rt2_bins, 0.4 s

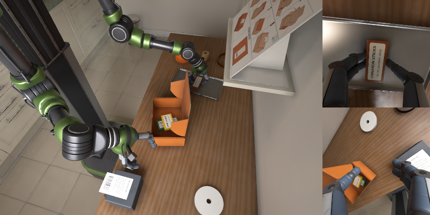R 472 -289 219, 41 10 -91, -52 -79 -32, 73, tips 0 -45 146, 12 44 146, -12 44 146. L 583 306 22, 2 14 -99, 99 -14 0, 40, tips 0 28 145, 12 -29 146, -12 -29 146. Base. Camera 623 -503 812, -20 57 -80, 96 28 -4

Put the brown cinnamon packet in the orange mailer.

0 128 128 128 128 128 128 109 128 128 128 128 128 128 128 128 128 127 128 151 128 128 127 204 128 127 128 128 129 128 128 129 128 128 128 128
